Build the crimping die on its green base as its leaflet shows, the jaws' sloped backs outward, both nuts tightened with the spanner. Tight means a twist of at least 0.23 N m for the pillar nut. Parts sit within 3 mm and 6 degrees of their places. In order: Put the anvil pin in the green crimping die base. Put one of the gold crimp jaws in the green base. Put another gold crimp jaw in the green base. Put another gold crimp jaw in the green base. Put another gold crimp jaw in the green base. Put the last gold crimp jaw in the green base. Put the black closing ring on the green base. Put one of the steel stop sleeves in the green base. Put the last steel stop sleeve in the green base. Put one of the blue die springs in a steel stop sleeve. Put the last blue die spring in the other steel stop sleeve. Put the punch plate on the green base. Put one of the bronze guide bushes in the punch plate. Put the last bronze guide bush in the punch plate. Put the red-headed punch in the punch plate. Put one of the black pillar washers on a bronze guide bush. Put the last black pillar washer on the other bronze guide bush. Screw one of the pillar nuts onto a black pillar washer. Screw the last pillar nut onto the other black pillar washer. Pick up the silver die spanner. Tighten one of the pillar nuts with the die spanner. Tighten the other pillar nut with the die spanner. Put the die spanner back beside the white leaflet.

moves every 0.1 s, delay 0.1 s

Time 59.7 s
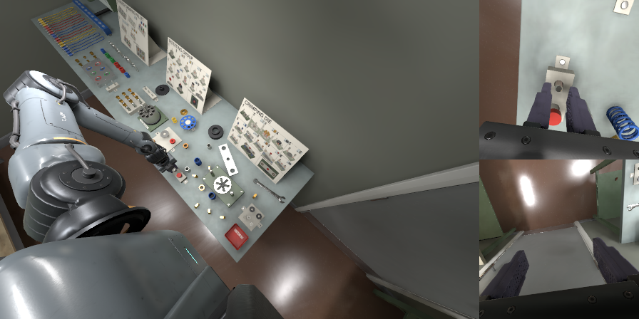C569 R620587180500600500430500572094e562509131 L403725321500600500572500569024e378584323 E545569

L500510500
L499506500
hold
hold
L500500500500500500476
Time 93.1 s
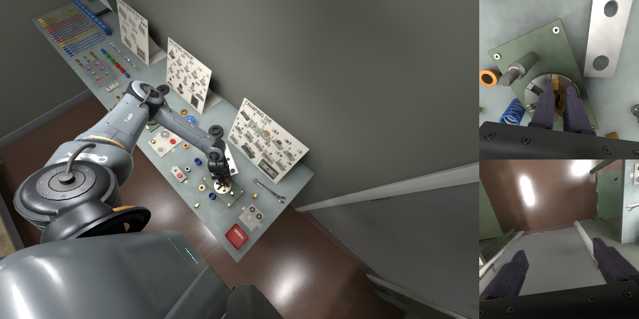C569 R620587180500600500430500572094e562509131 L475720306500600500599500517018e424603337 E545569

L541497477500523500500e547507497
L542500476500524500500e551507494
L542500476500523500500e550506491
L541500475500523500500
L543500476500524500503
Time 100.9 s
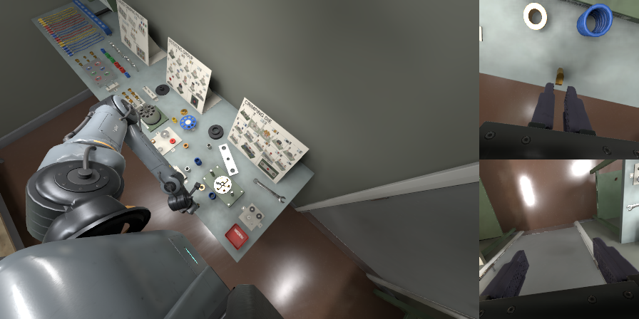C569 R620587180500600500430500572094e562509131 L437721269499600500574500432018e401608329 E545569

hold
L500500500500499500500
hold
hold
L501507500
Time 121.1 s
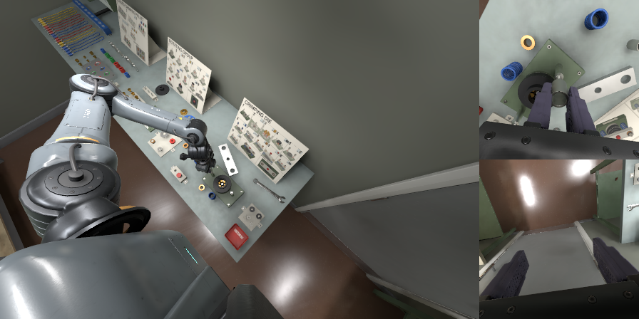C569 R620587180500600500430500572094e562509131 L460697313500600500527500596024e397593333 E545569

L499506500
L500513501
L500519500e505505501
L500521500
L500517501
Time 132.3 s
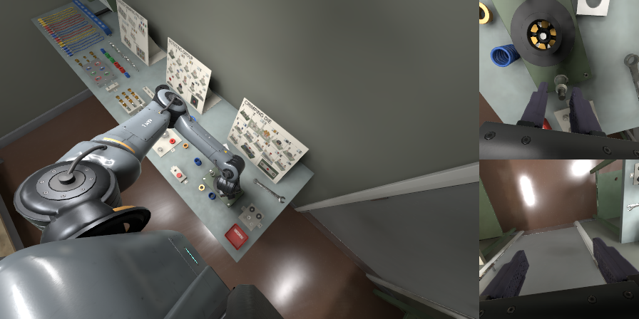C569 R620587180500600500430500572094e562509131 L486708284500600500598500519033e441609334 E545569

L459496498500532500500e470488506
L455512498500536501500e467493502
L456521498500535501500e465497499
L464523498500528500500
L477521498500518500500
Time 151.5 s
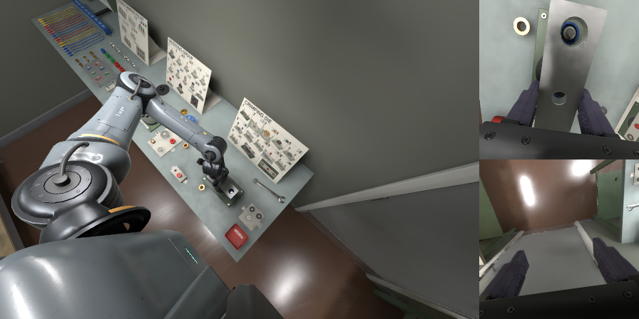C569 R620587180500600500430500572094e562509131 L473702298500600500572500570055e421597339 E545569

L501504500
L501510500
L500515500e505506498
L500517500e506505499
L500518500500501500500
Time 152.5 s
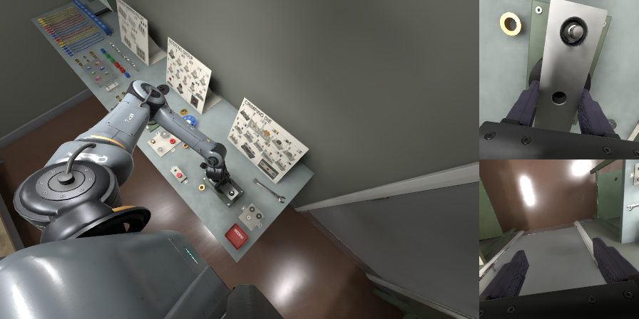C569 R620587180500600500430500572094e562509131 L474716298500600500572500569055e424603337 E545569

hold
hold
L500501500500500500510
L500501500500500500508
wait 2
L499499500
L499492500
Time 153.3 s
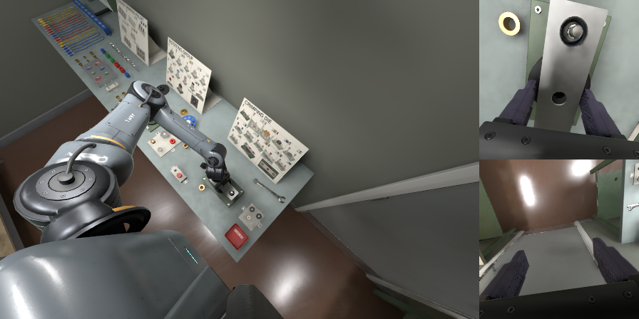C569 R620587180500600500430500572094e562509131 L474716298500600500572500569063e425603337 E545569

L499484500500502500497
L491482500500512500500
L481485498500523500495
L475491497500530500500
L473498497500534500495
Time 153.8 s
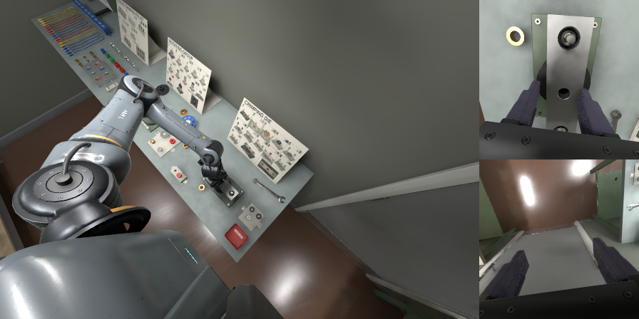C569 R620587180500600500430500572094e562509131 L469709298500600500583500555055e419599338 E545569

L471501497500535500500e480489498
L471502497500535500497
L472507497500536500500
L472513496500535500500e476500492
L474523497500533500500e480507491
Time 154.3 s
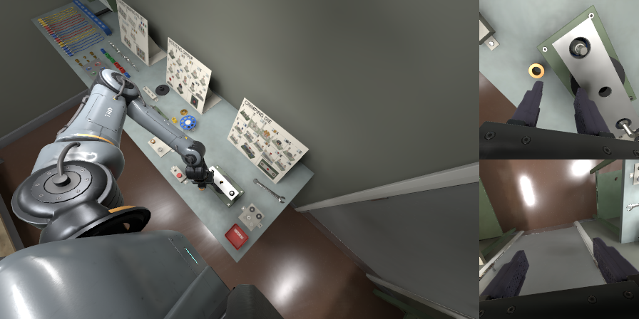C569 R620587180500600500430500572094e562509131 L454710297500600500600500492047e408594337 E545569

L477530498500529500500e486513490
L484526499500520500500e494512493
L492518499500511500500e500508497
L498509500
hold
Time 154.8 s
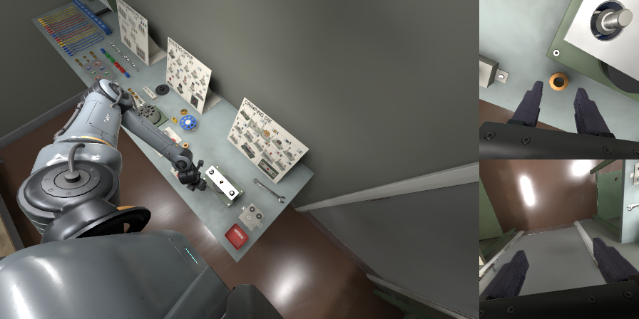C569 R620587180500600500430500572094e562509131 L444723296500600500586500449047e402599333 E545569

L499500500
hold
L500502500
L501510500
L501518500
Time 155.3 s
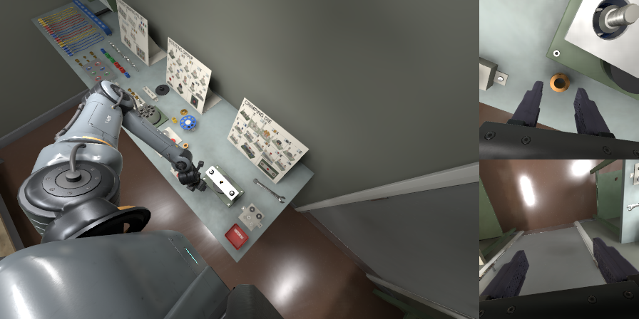C569 R620587180500600500430500572094e562509131 L443724296500600500586500449047e402599333 E545569

L501520499
L500517499
L500510501
L500504501
hold
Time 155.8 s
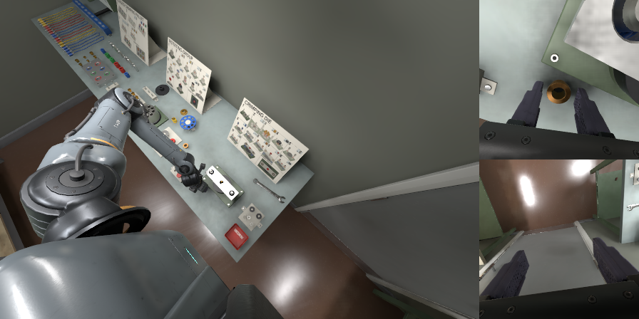C569 R620587180500600500430500572094e562509131 L444733295500600500586500449047e406605332 E545569

hold
L500500499500500500460
L500500500500500500460
L500500500500500500460
hold
L500500500500500500466
hold
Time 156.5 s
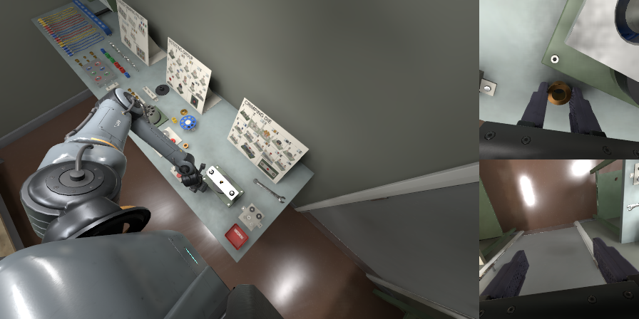C569 R620587180500600500430500572094e562509131 L444733296500600500586500449032e406605332 E545569

L500498500
L500491500
L502482500
L509471498
L518463495
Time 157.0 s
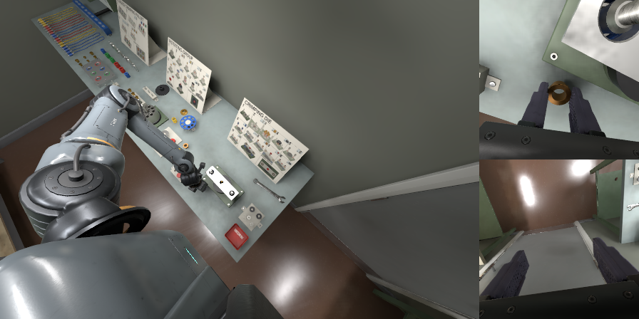C569 R620587180500600500430500572094e562509131 L444727295500600500586500449032e405603333 E545569

L528462493e512491508
L535465492e525497510
L540467491e534501510
L540469490e541502510
L542472490e548503508
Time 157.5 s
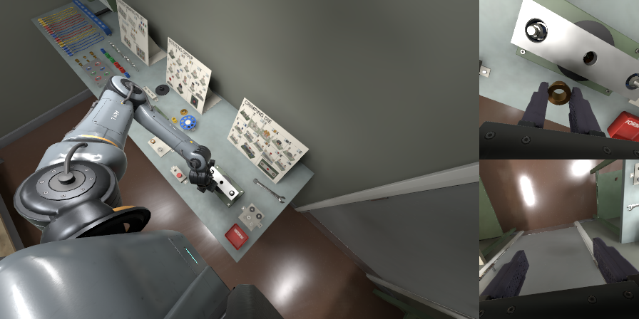C569 R620587180500600500430500572094e562509131 L462707291500600500586500449032e412599337 E545569

L544475489e552503506
L544477488e553501503
L541480490e549499500
L530491493
L518502495
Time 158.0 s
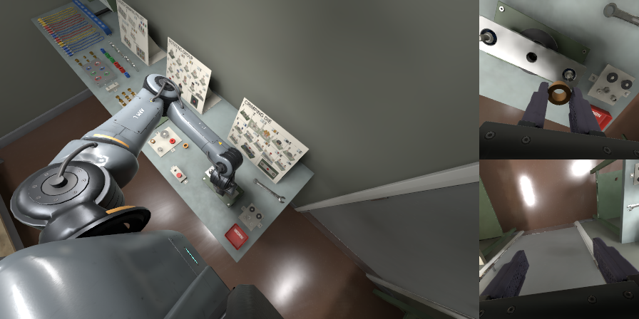C569 R620587180500600500430500572094e562509131 L484695285500600500586500449032e439599339 E545569

L508504497
hold
hold
hold
L500505500
L500511500
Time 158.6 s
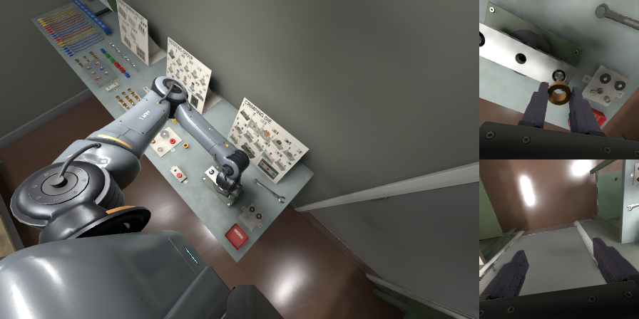C569 R620587180500600500430500572094e562509131 L487696284500600500586500449032e444600338 E545569

L500514500
L500514500
L499516500
L499518500
L500516500
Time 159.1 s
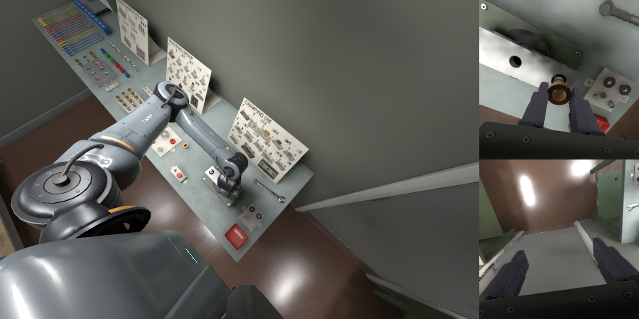C569 R620587180500600500430500572094e562509131 L487703284500600500586500449032e444604336 E545569

L500512500
L500509501
L500508500
L500508500
L500508500
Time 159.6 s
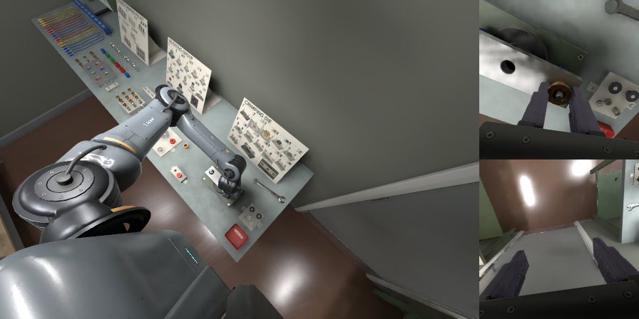C569 R620587180500600500430500572094e562509131 L487710284500600500586500449032e443608335 E545569

hold
L500501500
hold
hold
L500500500500500500510
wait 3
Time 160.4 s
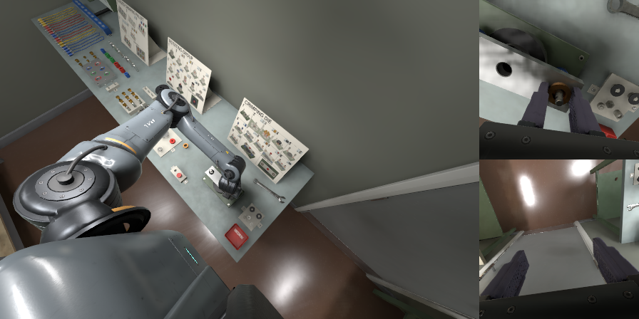C569 R620587180500600500430500572094e562509131 L487713284500600500586500449032e443609334 E545569

hold
hold
L500494500
L499484501
L492478509500496500500
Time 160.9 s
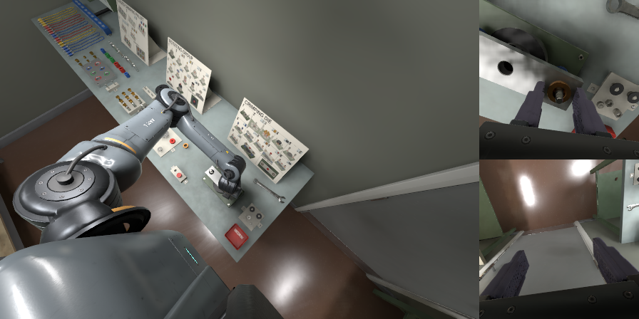C569 R620587180500600500430500572094e562509131 L487710284500600500586500449042e443608334 E545569

L479479522500489500500e470479511
L468486532500484500500
L463494538500482500500
L462499539500482500503
L461500539500481500500
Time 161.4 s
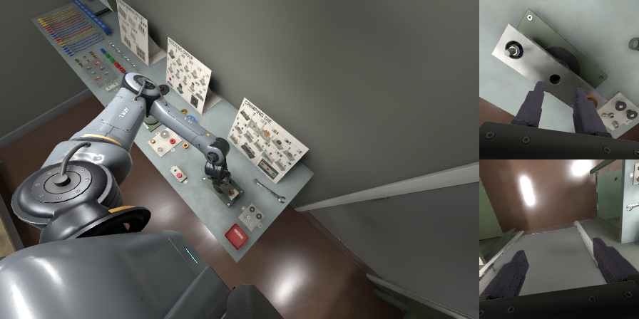C569 R620587180500600500430500572094e562509131 L473703299500600500596500472042e424598339 E545569

L461500539500481500500
L461500539500481500500
L462504539500481500500
L463510538500482500500
L463514538500482500500
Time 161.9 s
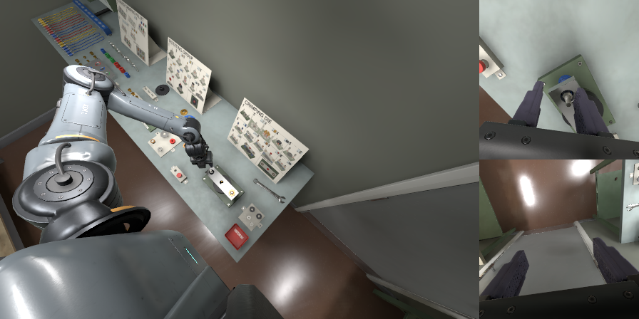C569 R620587180500600500430500572094e562509131 L452704321500600500600500508045e397588334 E545569

L464515538500482500500
L463515538501482500500
L464515538501482500500e492495496
L463515537500481500500e496497498
L464515538500481500500e499501499
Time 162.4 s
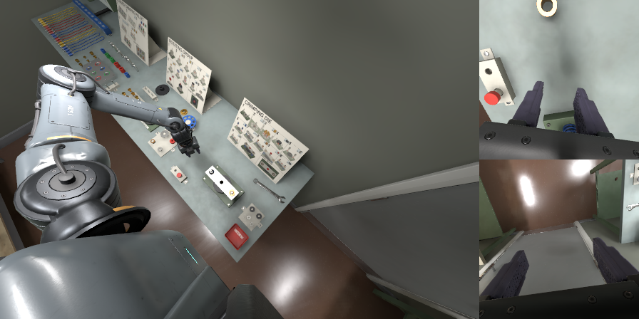C569 R620587180500600500430500572094e562509131 L432713342500600500591500542045e388584330 E545569

L463516537500482500500
L465516536501483500500
L471515530501486500500
L481515520500490500500
L491511510500495500500
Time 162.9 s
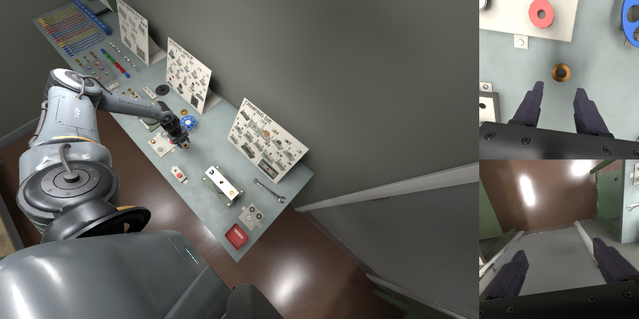C569 R620587180500600500430500572094e562509131 L414721361500600500574500568045e389587330 E545569

L497505503
hold
hold
hold
L501510500
L501520501
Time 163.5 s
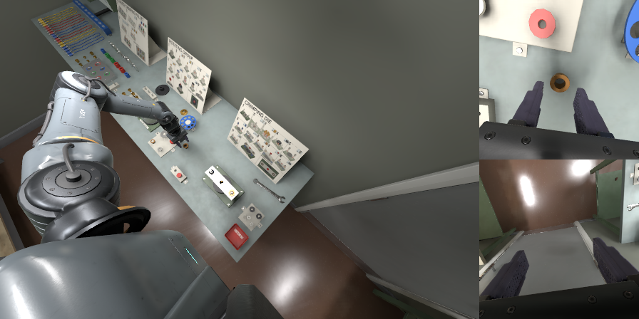C569 R620587180500600500430500572094e562509131 L413724363500600500572500569045e390589330 E545569

L502521500
L501517500
L500510500
L500504500
hold
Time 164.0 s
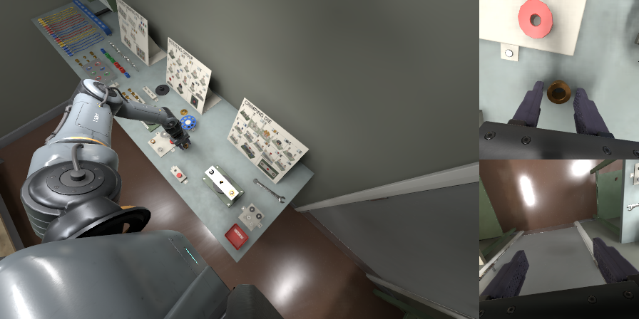C569 R620587180500600500430500572094e562509131 L413733363500600500572500569045e396596331 E545569

hold
L499500500500500500460
L499500500500500500460
L500500500500500500460
hold
L500500500500500500460
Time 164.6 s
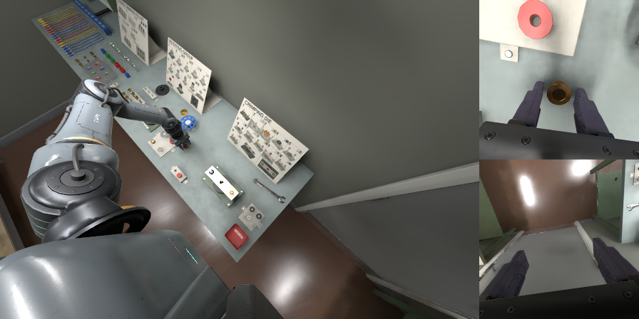C569 R620587180500600500430500572094e562509131 L413733363500600500572500569041e396597331 E545569

hold
L500498500
L502491498
L506483494
L516477484
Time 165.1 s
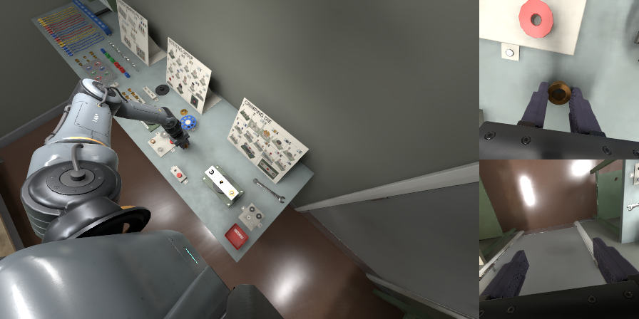C569 R620587180500600500430500572094e562509131 L414731362500600500572500569032e395595331 E545569

L526474473
L532474467
L533475465
L534475465e496489500
L534475465e500491502
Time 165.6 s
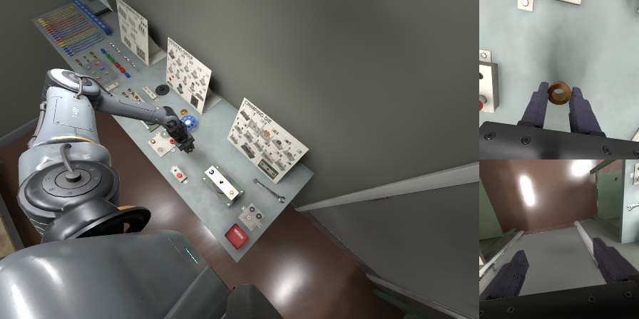C569 R620587180500600500430500572094e562509131 L427718348500600500572499569032e388586330 E545569

L534475465
L532475465
L533475465
L534476465
L533476466
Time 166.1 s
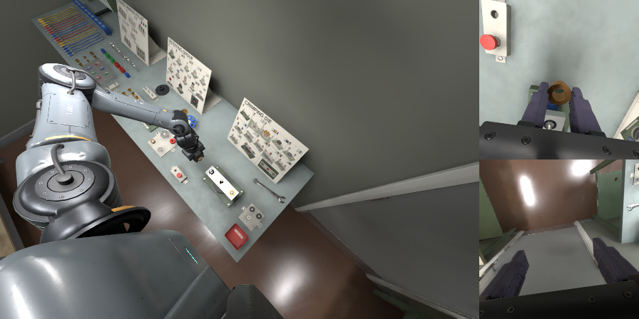C569 R620587180500600500430500572094e562509131 L445703328500600500572500569032e389584331 E545569

L531478468
L523490476
L515501484
L507503492
L502501498
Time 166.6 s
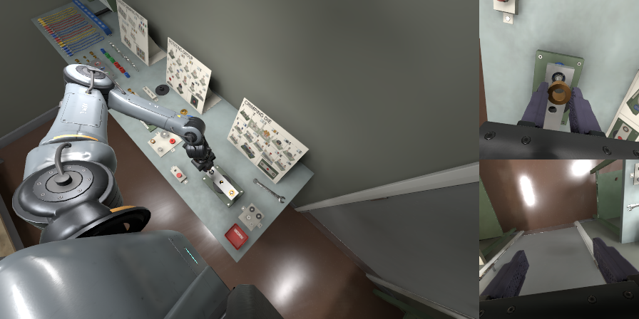C569 R620587180500600500430500572094e562509131 L459696313500600500572500569032e399588335 E545569

hold
hold
L500506500
L500511500
L500513500
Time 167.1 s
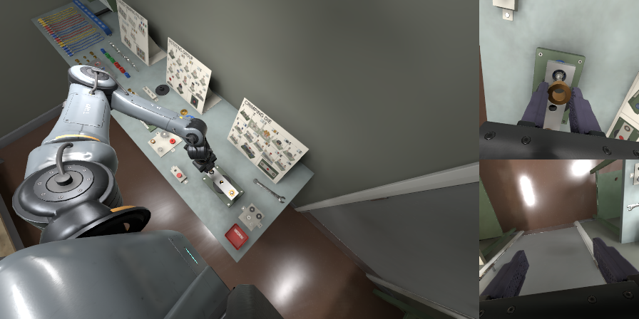C569 R620587180500600500430500572094e562509131 L460697313500600500572500569032e399589335 E545569

L501514500e507504502
L500517500
L500517501
L500515500
L500512500
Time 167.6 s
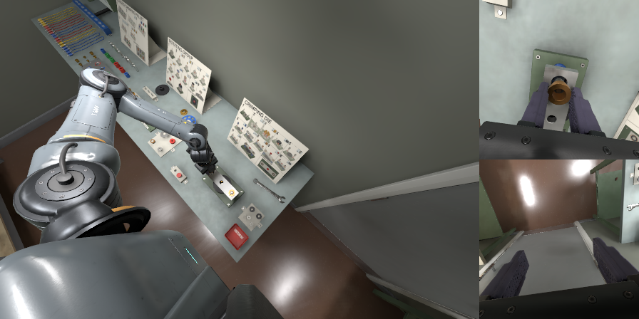C569 R620587180500600500430500572094e562509131 L460706313500600500572500569032e403592336 E545569

L500509500
L500508500
L500509500
L500508500
L500505500
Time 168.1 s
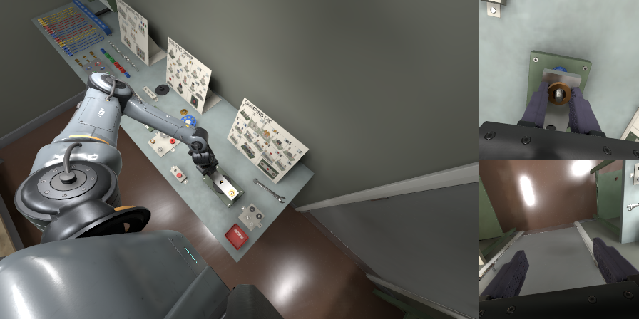C569 R620587180500600500430500572094e562509131 L460711313500600500572500569032e404595335 E545569

hold
hold
L500500500500500500510
hold
hold
hold
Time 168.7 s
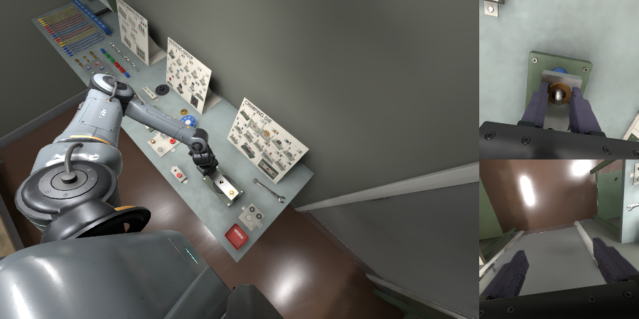C569 R620587180500600500430500572094e562509131 L460712313500600500572500569034e405596335 E545569

hold
hold
L499494500
L499484500
L489479500
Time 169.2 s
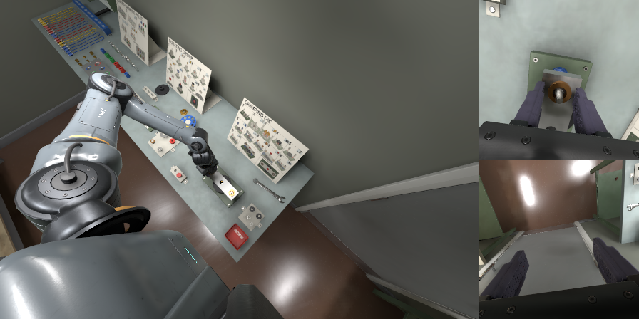C569 R620587180500600500430500572094e562509131 L459710313500600500572500569042e404595335 E545569

L472480499
L457490499
L449504499
L447512498
L446514498
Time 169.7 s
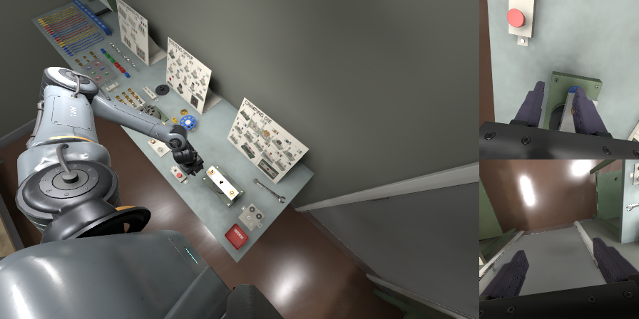C569 R620587180500600500430500572094e562509131 L440706313500600500572500569042e388586330 E545569

L447515499500500500497
L448515499
L457515499
L472514499
L486511500
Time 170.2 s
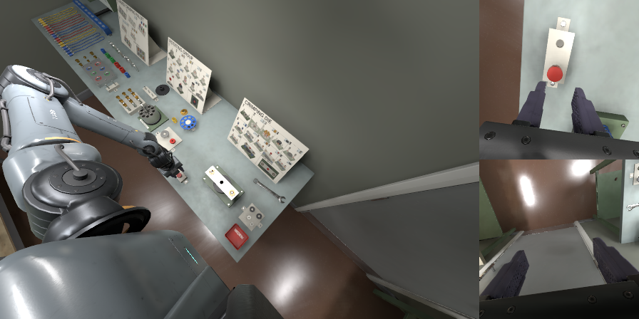C569 R620587180500600500430500572094e562509131 L414714312500600500572500569039e376578322 E545569

hold
hold
hold
hold
L500506500
L500513500
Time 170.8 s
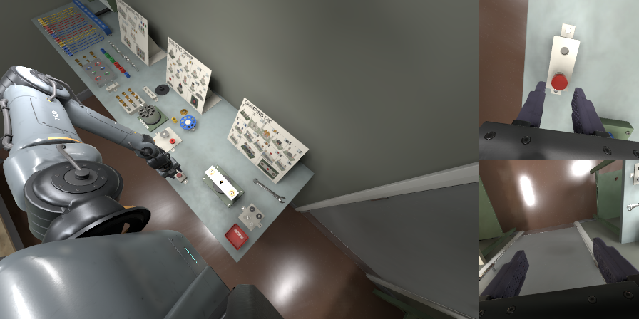C569 R620587180500600500430500572094e562509131 L411716312500600500572500569039e376579322 E545569

L501517500
L501518501
L500515500
L500510499
L499506500
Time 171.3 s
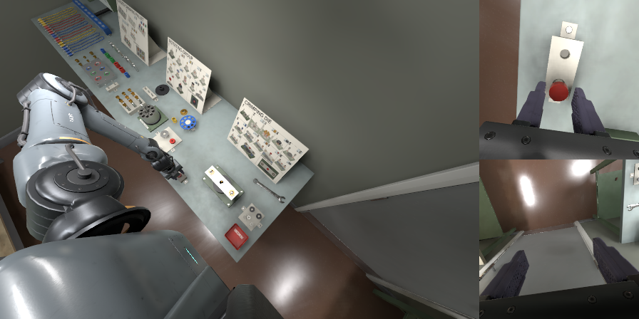C569 R620587180500600500430500572094e562509131 L411725312500600500572500569039e380586324 E545569

L500503500
hold
hold
L500500500500500500461
hold
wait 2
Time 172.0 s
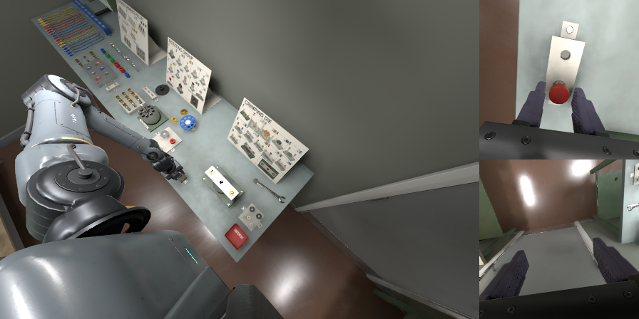C569 R620587180500600500430500572094e562509131 L411726312500600500572500569034e381587325 E545569

hold
hold
L500499500
L500492500
L501485500
L507479499
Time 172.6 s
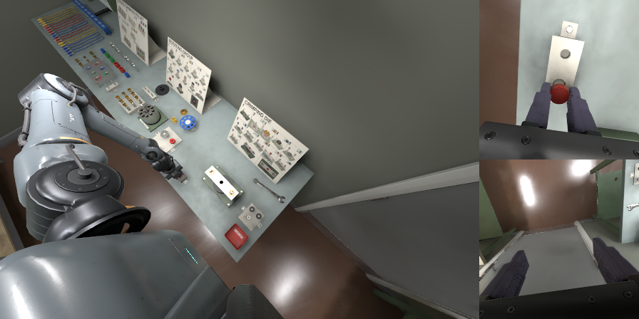C569 R620587180500600500430500572094e562509131 L411724312500600500572500570027e380586325 E545569

L517475497
L531475494
L543477491
L550478489
L550478490e524510516
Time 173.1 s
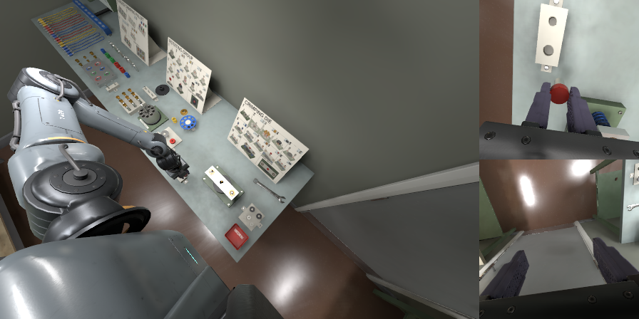C569 R620587180500600500430500572094e562509131 L427711309500600500572500569027e379582324 E545569

L549478490e529512518
L549478491
L549482488
L551485489
L552490490
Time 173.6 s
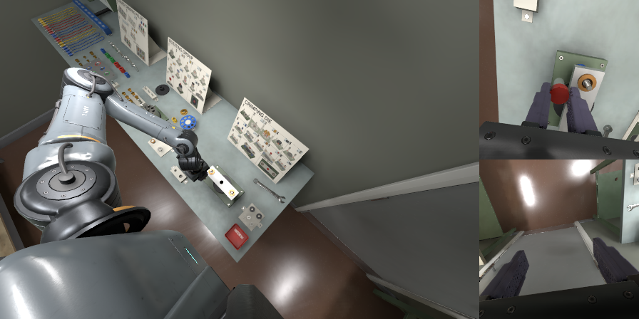C569 R620587180500600500430500572094e562509131 L454700303500600500572500569027e395589333 E545569

L549495490
L536502492
L521508495
L508507498
hold
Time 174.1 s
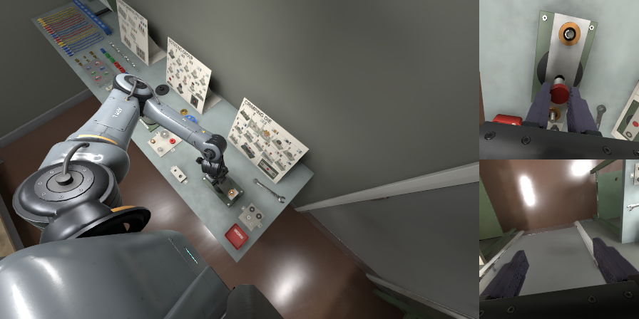C569 R620587180500600500430500572094e562509131 L473700298500600500572500569027e419598338 E545569

hold
hold
L500505500
L501511500e505503499
L501512499
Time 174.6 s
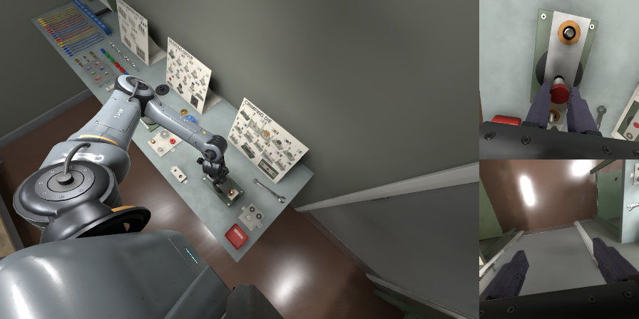C569 R620587180500600500430500572094e562509131 L473702298500600500572500569027e419599338 E545569

L500510500
L499513500
L500517500
L500516500
L500512500
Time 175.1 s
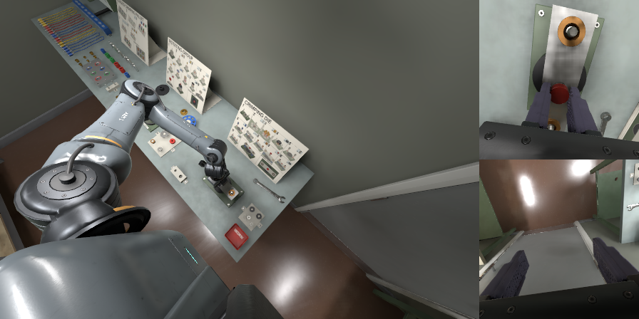C569 R620587180500600500430500572094e562509131 L474710298500600500572500569027e421602337 E545569

L500507500
hold
hold
L500501500500500500510
hold
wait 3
